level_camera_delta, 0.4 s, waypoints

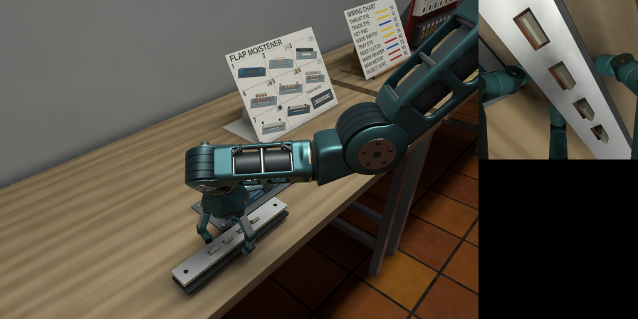R -45 566 527, 3 100 -3, -28 -2 -96, 58, tips 0 -33 151, 41 24 153, -27 16 151. Base. Camera 590, -3 56 83, 100 5 0

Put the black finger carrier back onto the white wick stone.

R500471500500500500480t500519493i466480487m525486488 B500500500
